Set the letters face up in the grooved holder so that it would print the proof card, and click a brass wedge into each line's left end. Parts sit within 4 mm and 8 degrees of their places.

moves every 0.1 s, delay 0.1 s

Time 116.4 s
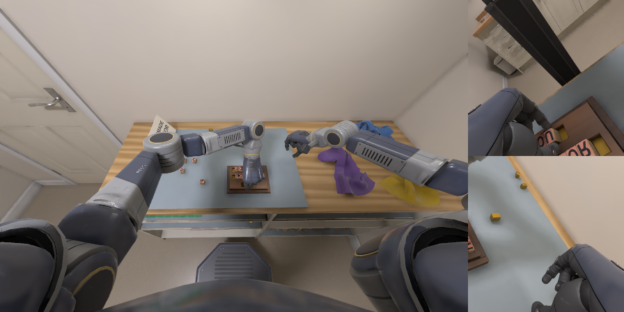C555 R565636350500600500450500587016t515525624i515569625m506543574r490540566l478539560e624563268 L516650319501600500498500600010t515471624i515437625m507455562r489457556l478458551e455582309 E500554

L498483502i499496500m500501505r500501504l500501504
L496481506500499499500t500502500m500501506r500501503l500501503
L492486514500489494500i500498500m499500507r500502506l501502505
L488492521501479487500m500502504r500501504l500500503
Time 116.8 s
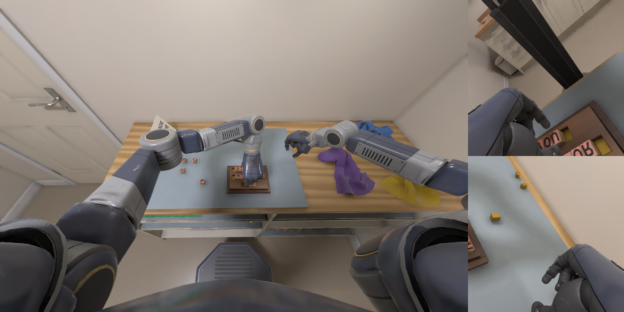C555 R565636350500600500450500587016t515525624i515569625m506543574r490540566l478539560e624563268 L515643320501600500498500600015t515474624i515432625m507456566r490458559l478459553e453580310 E500554

L485497523504475480500m500501504l500499503e445515489
L484499524508472476500m500501503r500500502l500500502e438522479
L485499526509468481500m499499503r500500502e447523474
L486499529507465489500r500500502e461519475
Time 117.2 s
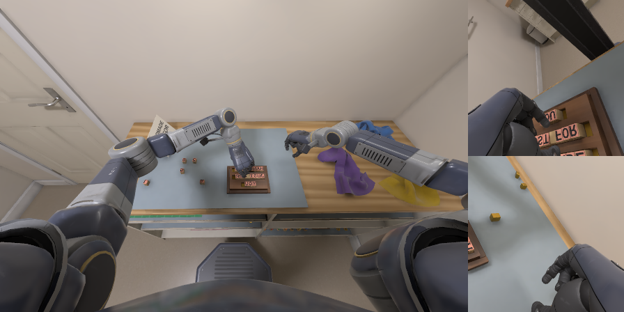C555 R565636350500600500450500587016t515525624i515569625m506543574r490540566l478539560e624563268 L510641331527596511461500592015t515475624i515431626m507458572r490459563l478459557e430587304 E500554

L488500532503462496500r500500502l501500501e475511482
R499500500 L488499534498461501500l501500501e486502492
R492501501 L489499535490463506500e499492504
R482502503500501500500 L489499534484465508500r500500501l500501501e510485514
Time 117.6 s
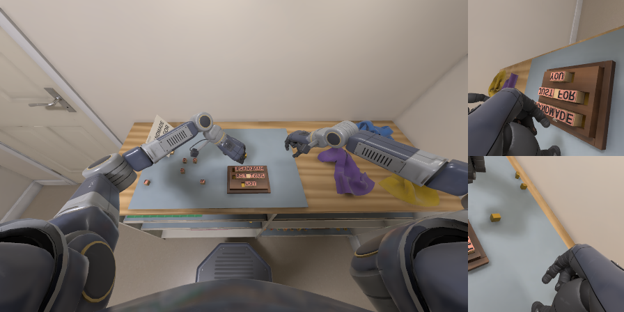C555 R565636351500600500450500587016t515525624i515569625m506543574r490540566l478539560e624563268 L505641344524592530422500562016t515475624i515431626m506457573r490460565l478460558e418592297 E500554

R471503505500505500500 L489499535481466506500e515484516
R462504507500510500500 L488499535481465504500e516486514
R453505508500516500500 L486498535485463501500e511490509
R447505509500520500500 L485498535491462499500e503493504
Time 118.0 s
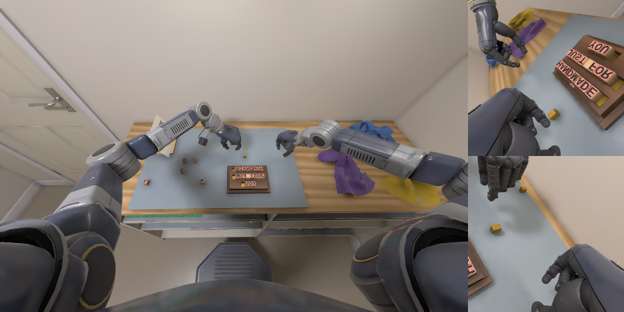C555 R553637353500600500457500590016t515525624i515569625m506543574r490540566l478539560e619564277 L499641361501600509400500505016t515475624i515431626m506457573r490460566l478461559e423585303 E500554

R446505510501521500500 L484499535496461499500e499494503
R448507510501521499500 L484500536499460500500e498493502
R454509508501519500500 L485500537501459500500e502490505
R462510507500516500500 L485499537501459500500
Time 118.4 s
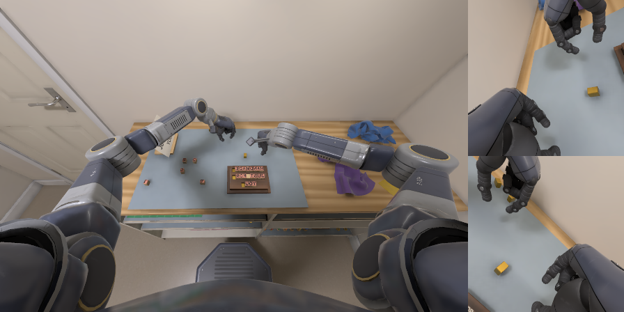C555 R531641358500600500486500599016t515525624i515569625m506543574r490540566l478539560e603575294 L492641378500600499415499448016t515475624i515431626m506457573r490460566l478461559e424582304 E500554

R475510504500512500500 L486500536501459500500
R486510502501507500500 L487502535501460501500
R494506500501503500500 L489505530501465501500
R499501499500501500500 L491507524501471501500
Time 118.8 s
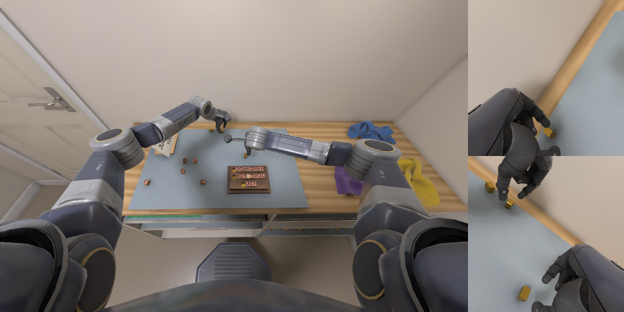C555 R519646360500600500505500600016t515525624i515569625m506543574r490540566l478539560e589581301 L486642394500600499461499408016t515475624i515431626m506457573r490460566l478461559e430577308 E500554

R501500499 L494508515501478501500
L496508508501485501500e523498504
L498505503500493500500
L499500500500498500500
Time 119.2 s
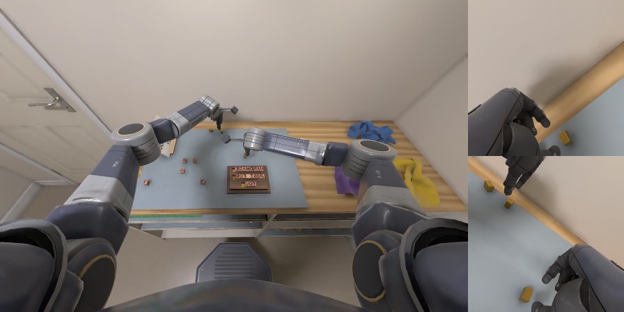C555 R518646360500600500506500600016t515525624i515569625m506543574r490540566l478539560e588581301 L482645402500600500493500400016t515475624i515431626m506457573r490460566l478461559e440576310 E500554

hold
hold
hold
hold
L501500497
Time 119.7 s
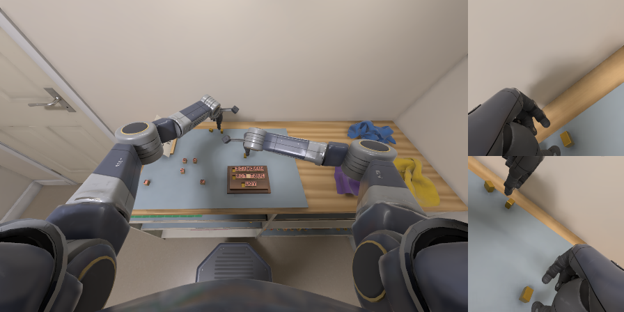C555 R518646360500600500506500600016t515525624i515569625m506543574r490540566l478539560e588581302 L482646403500600500497500400016t515475624i515431626m506457573r490460566l478461559e442575311 E500554

hold
hold
L500499497
hold
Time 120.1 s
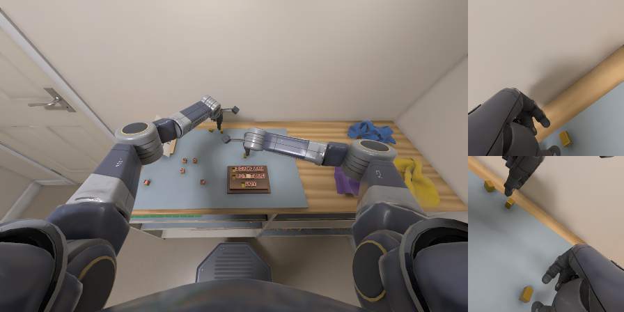C555 R518646360500600500506500600016t515525624i515569625m506543574r490540566l478539560e588581301 L482646403500600500497500400016t515475624i515431626m506457573r490460566l478461559e442575311 E500554

hold
R496509499
R493518500
R494518499
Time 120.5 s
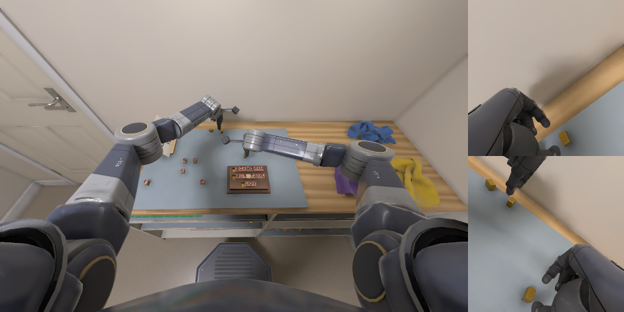C555 R517649360500600500506500600016t515525624i515569625m506543574r490540566l478539560e587582302 L482646403500600500497500400016t515475624i515431626m506457573r490460566l478461559e441575311 E500554

R498512499t500503500i500496500
R500507499t500504500i500495500e499501500
R500503499i500495500
Rt500503500i500495500
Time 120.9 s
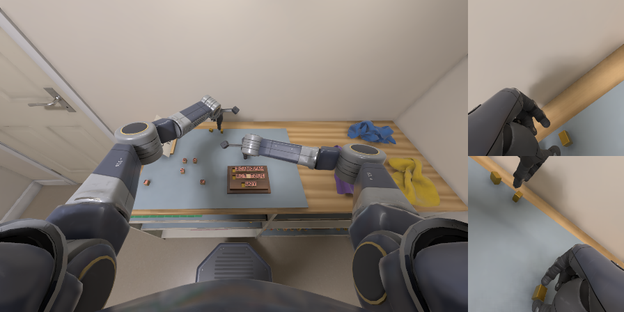C555 R516654360500600500506500600011t515528624i515565625m506543574r490540566l478539560e585585301 L483646403500600500497500400016t515475624i515431626m506457573r490460566l478461559e441575310 E500554

Rt500503500i500495500
Rt500503500i500495500
R500498499t500502500i500497499
R500490499t501506498i501493497m500500498r500500499l501501498
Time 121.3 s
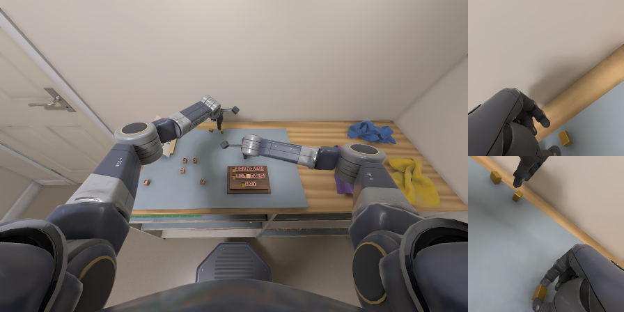C555 R516654360500600500506500600008t515529624i515562626m506544574r490540566l478539560e585585301 L482646403500600500497500400016t515475624i515431626m506457573r490460566l478461559e441575311 E500554

R500480498t501511497i502489496m500500497r500500497
R499469491500499501500m500500497l501501497e507487502
R497464480t501512497m500500497r500500497e510486501
R495474461500498500500m500500497r500500497l501500498e510492498
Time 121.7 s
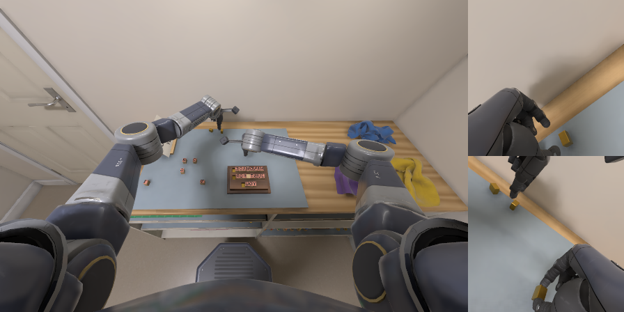C555 R516644358500600500505500600007t515530624i516560625m506544571r490540563l479540557e587582302 L482646403500600500497500400016t515475624i515431626m506457573r490460566l478461559e441575310 E500554

R492487444500497499500t501511497m500500497r500500497l500500498e508501495
R491495436500497499500m500500497r500500497l500500498e504507495
R491501436500498500500e500510496
R493508445499498500500m500500497r500501497l500501498e496513496
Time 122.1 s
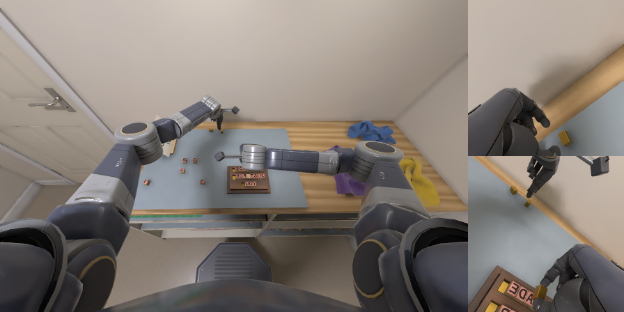C555 R512639334500600501501499600007t515530624i516560625m506544567r490540560l479540554e591581300 L482646403500600500497500400016t515475624i515431626m506457573r490460566l478461559e441575311 E500554

R494513457499498500500e494513497
R496517475m500500497l500501498
R498517491
R500511498m500501498r500501499l500501499
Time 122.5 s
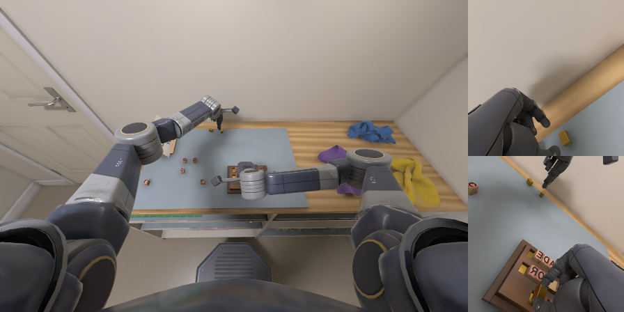C555 R511645319500600500499500600007t515530624i516560625m506544564r490541557l478541552e589586299 L482646403500600500497500400016t515475624i515431626m506457573r490460566l478461559e441575311 E500554

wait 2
Rr500502499
hold
R502500499503500500500
R505501499506500500500
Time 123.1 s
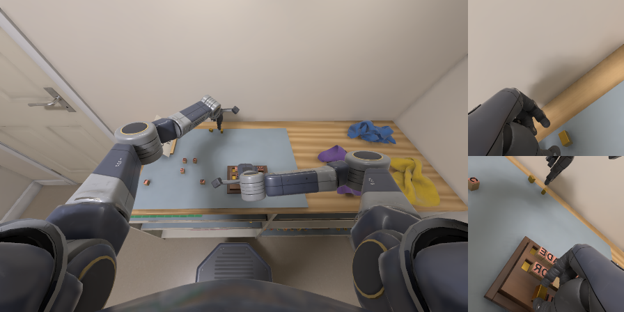C555 R511646319500600500499500600007t515530624i516561625m506545563r490543556l478542551e589588298 L482646403500600500497500400016t515475624i515431626m506457573r490460566l478461559e441575311 E500554

R504502498
R501502499
R500503499
R500505499
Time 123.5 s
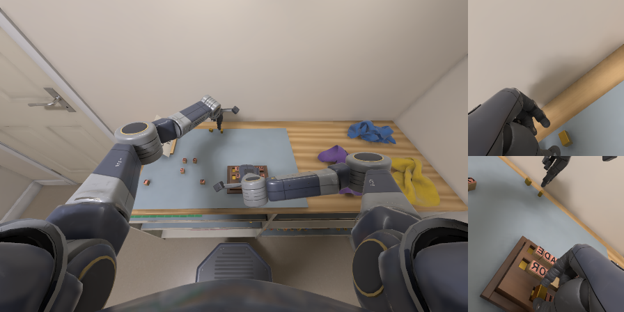C555 R512647319500600505499495600007t515530624i516561625m506545563r490543556l478542551e590588297 L482646403500600500497500400016t515475624i515431626m506457573r490460566l478461559e441575311 E500554

R500505499
R500504499t501508498i501492498
R500503499t500503499i500497499
Rt500499500i500501500
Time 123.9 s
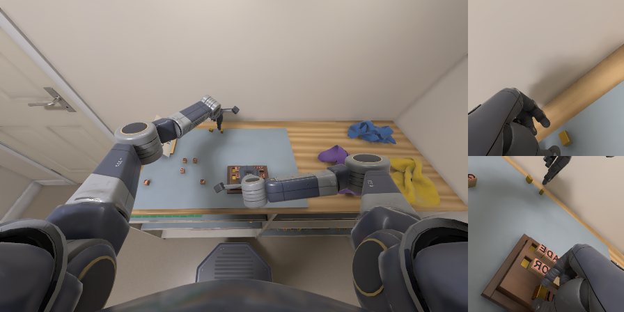C555 R512650319500600505499495600008t515530624i516561625m506545563r490543556l478542551e590589296 L482646403500600500497500400016t515475624i515431626m506457573r490460566l478461559e441575311 E500554

Rt500498500i500502500
R499499499t500497500i500502500
R499494499t500497500
R500489499e501494503
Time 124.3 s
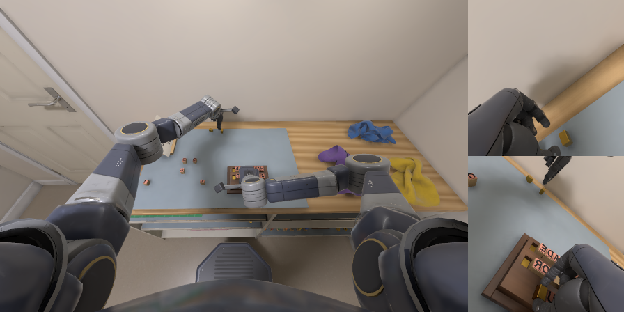C555 R512650319500600505499495600011t515528624i516563625m506545563r490543556l478542551e590589296 L482646403500600500497500400016t515475624i515431626m506457573r490460566l478461559e441575311 E500554

R502487499i500502500m500500502r500499502l500500502e503492503
R503487499t500504500i500496500m500498512r500497510l501497508e504493501
R504491499i500495500l501497508e505496499
R504495499e505496499
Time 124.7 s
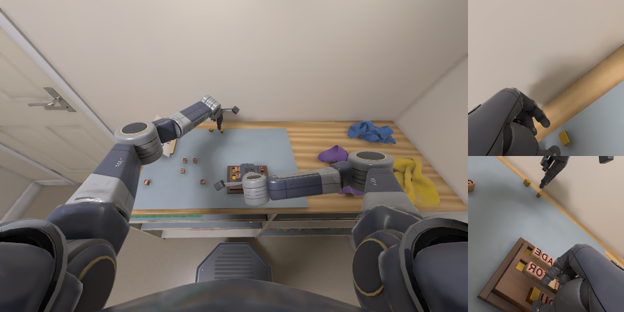C555 R513645319500600505499495600011t515528624i515564626m506544567r490541559l478541554e591587297 L482646403500600500497500400016t515475624i515431626m506457573r490460566l478461559e441575311 E500554

Rt500503501i501494500
R501499499t500503500i501495500
Rt500504500i501494500
Rt500505500i500494500
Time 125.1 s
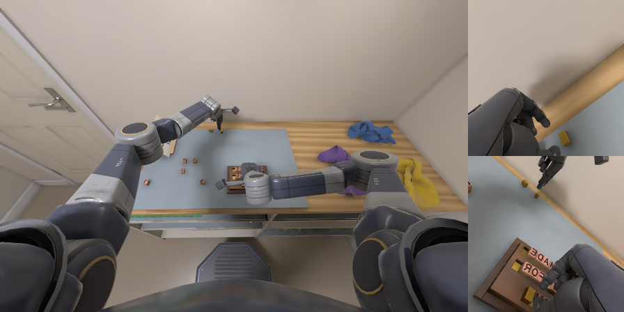C555 R514644319500600505499495600003t515532625i516557626m506543575r490540566l479539560e592586297 L482646403500600500497500400016t515475624i515431626m506457573r490460566l478461559e442575311 E500554

hold
R499500499t500505500
R496503499498500500500t500505500i500499500
R494507498495500500500t500505500
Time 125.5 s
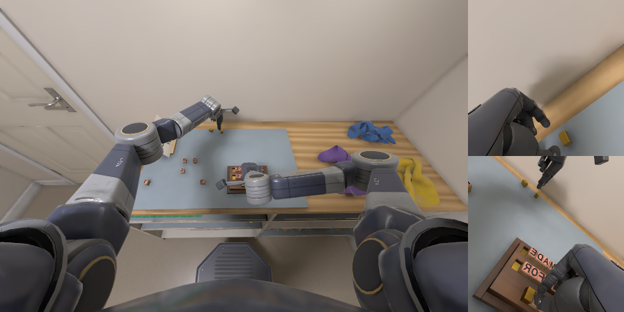C555 R514644319500600505499495600000t515537625i517551626m506543575r490540566l479539560e592586297 L482646403500600500497500400016t515475624i515431626m506457573r490460566l478461559e442575311 E500554

R496507498t500502499i500497499
R498506499t500505498i501494498m500500498r500500499l500500498
R500506499m500500497r500500497
R500506499i501496499m500500497l501500498
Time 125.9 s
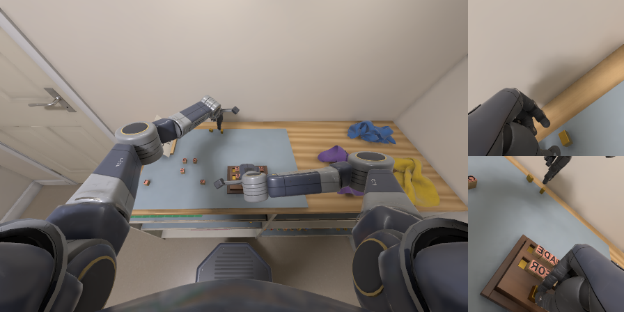C555 R512647318500600500499500600000t515539625i517551626m506543574r490540566l479539560e591588297 L482646403500600500497500400016t515475624i515431626m506457573r490460566l478461559e442575311 E500554

R501506499t501504499m500500497r500501498l501501498
R501508498
R502510499499500499500t500504499i500497499
R502512499
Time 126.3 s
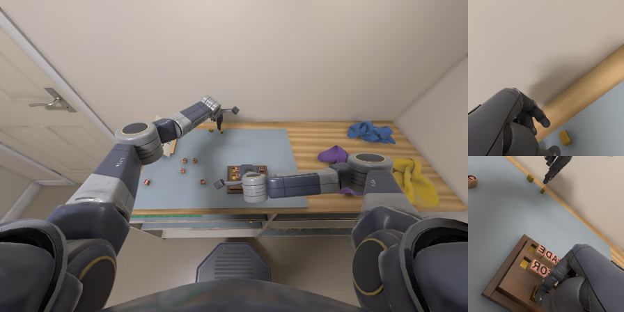C555 R512648319499600501499499600000t515539624i517550625m506543570r490541562l479540556e591589297 L482646403500600500497500400016t515475624i515431626m506457573r490460566l478461559e442576311 E500554

R503513498t500504499 L500500500
R504515498i500499500m500500501l500500501
R503516498m500500502r500499501
hold
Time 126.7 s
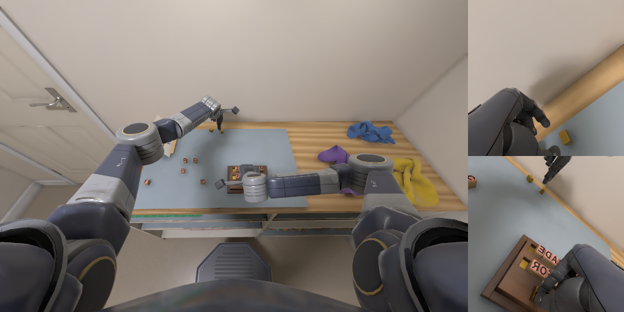C555 R512648320499600502499498600000t515538625i517548625m506543570r490541562l479540556e592589297 L482646403500600500497500400016t515475624i515431626m506457573r490460566l478461559e442576312 E500554

R502517497t500507498i500498499
R501516497e496502502
R500515497
R499514496m500500499r500501499l500500499
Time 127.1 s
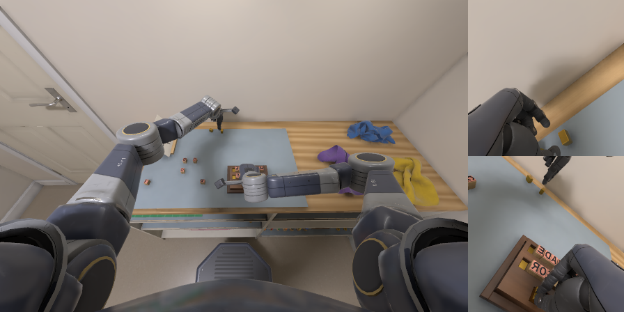C555 R512648320499600502499498600000t515537625i517548624m506543572r490540563l479540557e591588298 L482646404500600500497500400016t515475624i515431626m506457573r490460566l478461559e442576312 E500554

R499511496
R499508496
R500504496
R500501497
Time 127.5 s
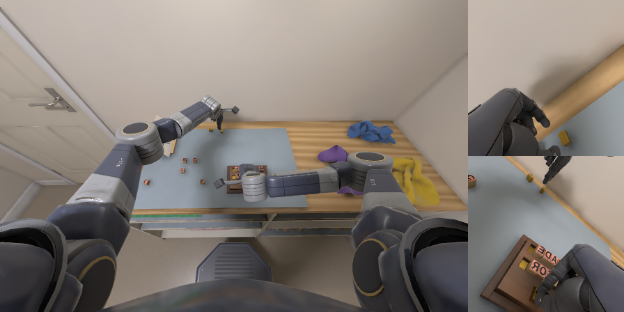C555 R512648320499600501499499600000t515538625i517549625m506543571r491541562l479540556e590588298 L482646403500600500497500400016t515475624i515431626m506457573r490460566l478461559e442576311 E500554

R500498497t501502499i500501500r499500501l500500501
R500495498t501494500i499510501m500500502r499500502l500500502
Rt500489500i498515500m500500503r500499503
R500500499t500489500i498514500r500500502
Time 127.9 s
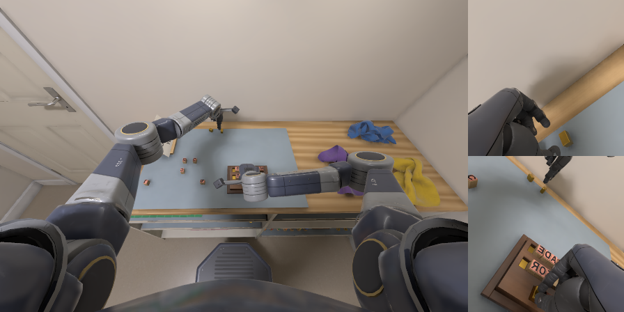C555 R512647318500600500499500600000t515538624i517553625m506543571r490541563l478540557e591588297 L482646403500600500497500400016t515475624i515431626m506457573r490460566l478461559e442575311 E500554

R500504498r500500502l500500501
R500507499r500500501
R500507499l500499501
R500505499t500505500i500496500l501499501
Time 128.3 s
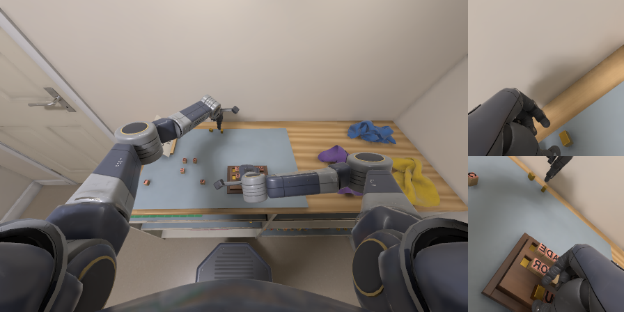C555 R512649319500600500499500600013t515527624i515566625m507543574r490540566l478540559e590588297 L482646403500600500497500400016t515475624i515431626m506457573r490460566l478461559e442575311 E500554

R500503499
R500502499t500501500i500499500
Rt500501499i500498499m500500499r500500499l500500499
Rt500503499i500497499m500500498r500500498l500500498
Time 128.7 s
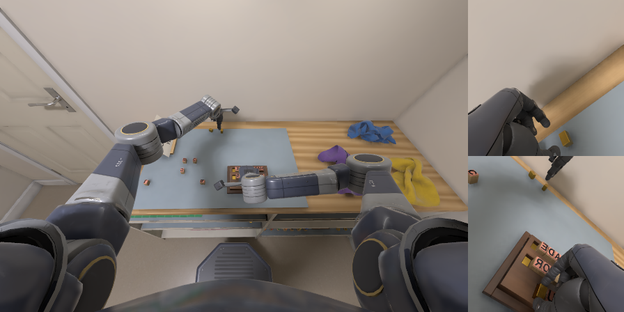C555 R512650319500600500499500600008t515530624i515564625m507543574r490540566l479539560e590589296 L482646403500600500497500400016t515475624i515431626m506457573r490460566l478461559e442575311 E500554

Rm500500497r500500497l500500498
Rl500501498
R499498499t500502500
R499496499
R500493499e500495503
R500492499e500494503
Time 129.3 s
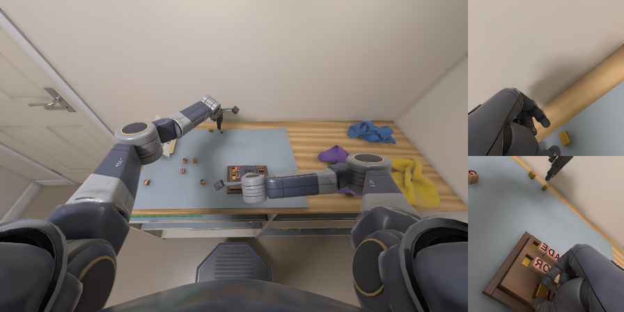C555 R512649319500600500499500600007t515531624i515563625m507543571r490540563l478540557e590589296 L482646403500600500497500400016t515475624i515431626m506457573r490460566l478461559e441575311 E500554

R500491499i500498500e500496502
R500491499r500501499e500497501
R500492499i500500501m500500504r500500503l500499503e500497501
R500494499t500502500i500499500m500500503r500500502l501499502
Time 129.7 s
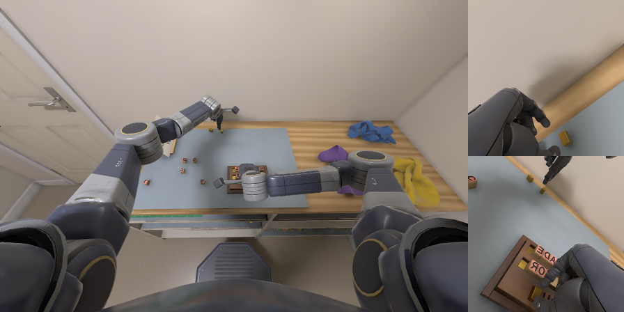C555 R512646319500600500499500600004t515533624i516561625m507543571r490541563l478540557e591587298 L482646403500600500497500400016t515475624i515431626m506457573r490460566l478461559e442575311 E500554

Rt500499500i500501500m500501503r500500503l501499502
Ri500501500r500500501
R499499499i500501500
hold
Ri500499500
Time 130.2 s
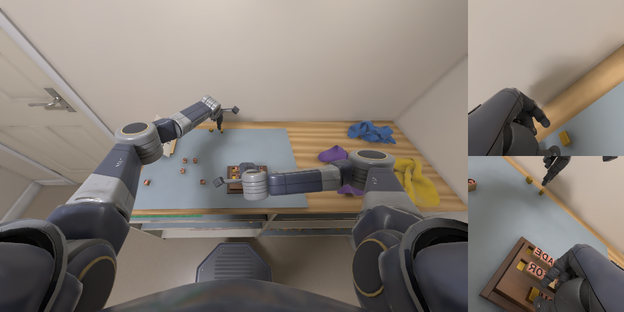C555 R512644319500600500499500600006t515532624i516562625m507544575r490540566l479539560e590586298 L482646403500600500497500400016t515475624i515431626m506457573r490460566l478461559e442575311 E500554

R500499499t500496500i499504500 L500500498
R503495497t500493500i499507500 L503507498
R508490494 L506516498
R520489487i500504500 L505518498
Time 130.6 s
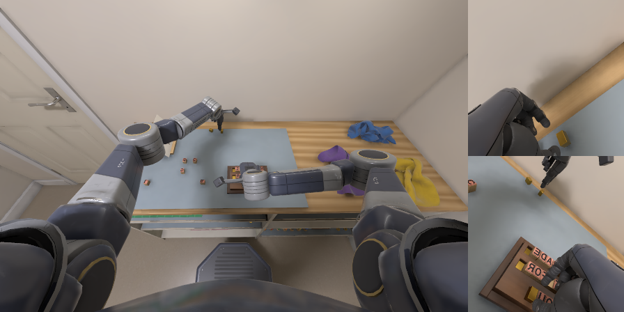C555 R513643318500600500499500600013t515527624i515566625m507544575r490540566l479539560e591586298 L484649403500600500497500400016t515475624i515431626m506457573r490460566l478461559e443576311 E500554

R531491480e531489483 L502513498t501498500i500503500
R541492474e540483474 L500507498t500496500i500505500
R546492470e546478465 L500502498i500505500
R543492471e543475462 L500500498t500497501i500506500
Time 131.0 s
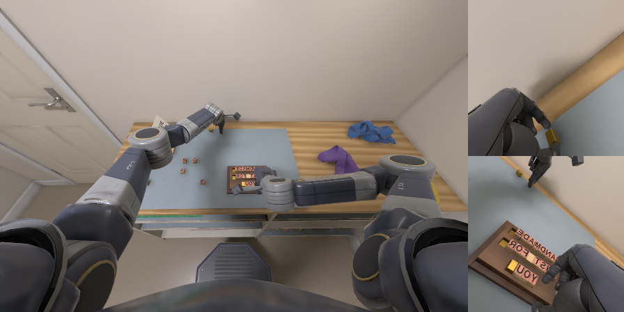C555 R528639309500600501499499600016t515525624i515569625m507544575r490540566l479539560e604582290 L484654403500600500497500400012t515472624i515434626m506457574r490460566l478461559e447580310 E500554

R537493476e536473463 L499500498t500497500i500506500
R527495482 L499500498t500496500i500506500
R517497487 L499499498t500498499i500503499
R509498493 L499492498500499500500t500494498i501507497m500500499r500500499l501500499
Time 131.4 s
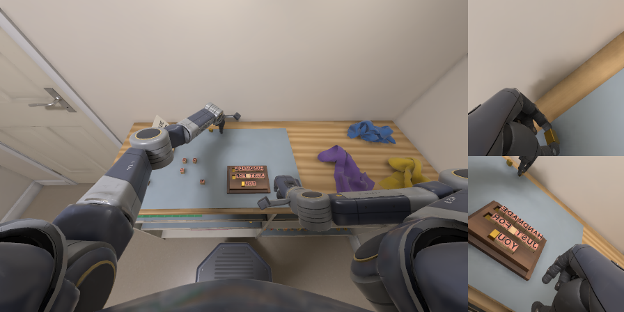C555 R543636300500600501499499600016t515525624i515569625m507544575r490540566l479539560e620571274 L484654403500600500497500400008t515470625i515438626m506457574r490460566l478461559e448580310 E500554

L499483498t501489497i502511496m500500497r500500497l501500497
L500471493t501487496i502511496
L502464485m500500497r500500497l501499497
L505470470t501488497m500500497r500500497e467482500
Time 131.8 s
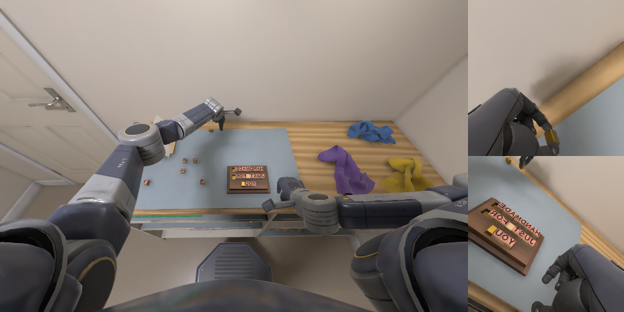C555 R545636299500600500499500600016t515525624i515569625m507544575r490540566l479539560e622568270 L485648402500600500498500400007t515470624i516440625m506456571r490460564l479461557e442576311 E500554

L509483455m500500497l501499498e467487497
L512493445500499500500m500500497r500500497l500500498e471494494
L514497441e477500493
L514500439499499500500m500500497r500499497l500500498e483501494
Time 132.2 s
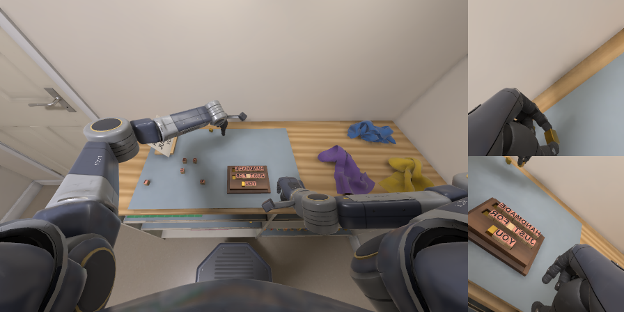C555 R545636299500600500499500600016t515525624i515569625m507544575r490540566l479539560e622568271 L490639381500600501499501400007t515470624i516440625m506456568r490460560l479460554e428571309 E500554

L514501438e488502495
L515500438t502489497m500500497r500499498l500499498e493505496
L515501438499499500500e498506498
L513504443e503508499
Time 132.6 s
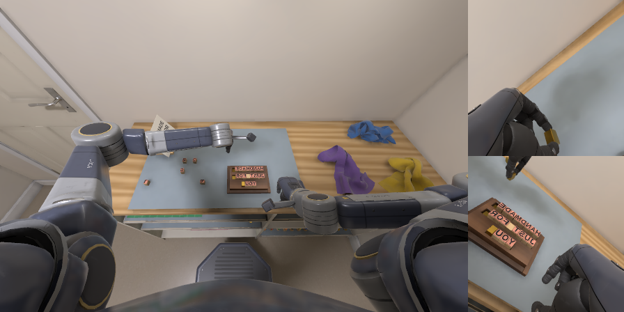C555 R545636299500600500499500600016t515525624i515569625m507544575r490540566l479539560e622568271 L496639355500600501500501400007t515470624i516440625m506456564r490459557l478459552e421572307 E500554

L511510453m500499499r500499499l500499499e506512499
L508515468e507513499
L503518485499500500500e505510499
R499500499 L500514496r499499499
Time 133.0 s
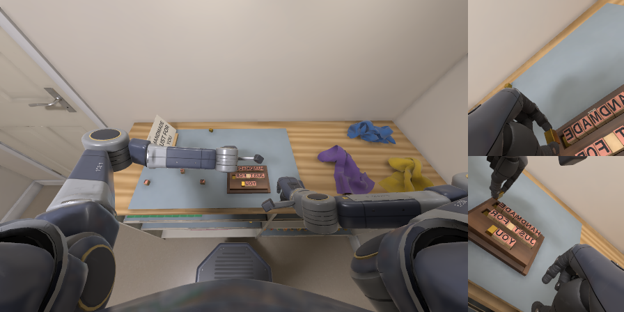C555 R544636299500600500499500600016t515525624i515569625m507544575r490540566l479539560e622568271 L500644338500600500501500400007t515470624i516440625m506455563r490458556l478458551e423576306 E500554

L500507499
hold
hold
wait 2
L499499500
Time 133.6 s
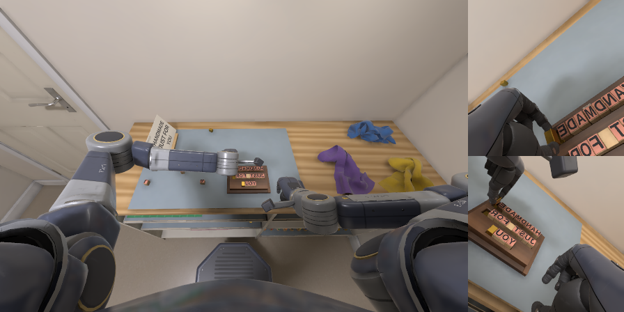C555 R544636299500600500499500600016t515525624i515569625m507544575r490540566l479539560e622569271 L500647337500600500501500400007t515470624i516440625m506455563r489457556l478458551e424578306 E500554

L498499501
hold
hold
hold
L503500499502500500500
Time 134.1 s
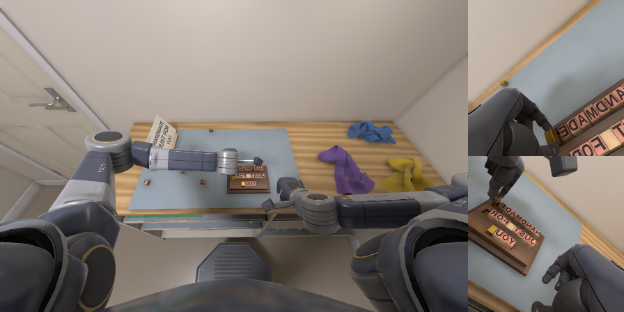C555 R544636299500600500499500600016t515525624i515569625m507544575r490540566l479539560e622569271 L500647338500600500501500400007t515470624i516440625m506455563r489457556l478458551e423578306 E500554

L506501499504500499500
L504502498
L501503498501500500500
L500504499
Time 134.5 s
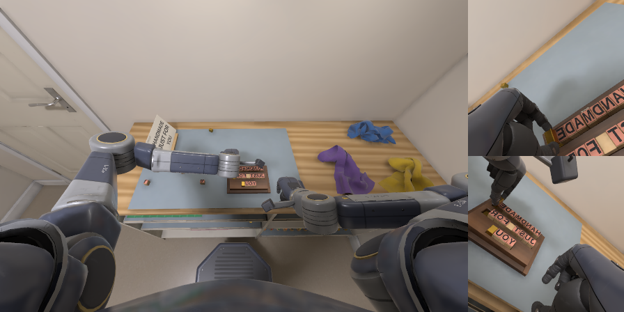C555 R544636299500600500499500600016t515525624i515569625m507544575r490540566l479539560e622569271 L502647338501600503501503400007t515470624i516440625m506455563r489457556l478458551e425579306 E500554

L499505499
L499505499
L499504499t501491498i501508498
L499502499t500497499i500503499
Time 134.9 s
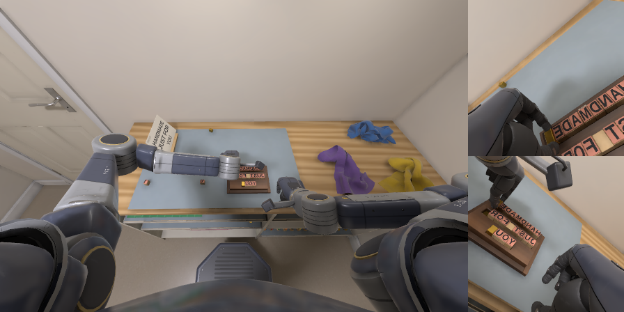C555 R544636299500600500499500600016t515525624i515569625m507544575r490540566l479539560e622569271 L502650338500600503501503400007t515470624i516440625m506455563r489457556l478458551e425580305 E500554

L499501499t500501500i500499500
Lt500502500i500498500
L499500499t500504500i500497500
L499495499
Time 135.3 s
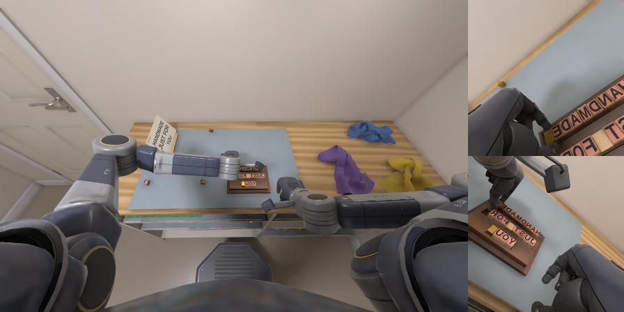C555 R544636299500600500499500600016t515525624i515569625m507544575r490540566l479539560e622569271 L502650338500600504501504400009t515470624i516437626m506455563r489457556l478458551e425581305 E500554

L499489499
L498486499t500501500i500498500m500502503r500500503l500501503e497492502
L496487499t500496500i500504500m500501511r501502510l501503509e496490502
L495491499i500505500
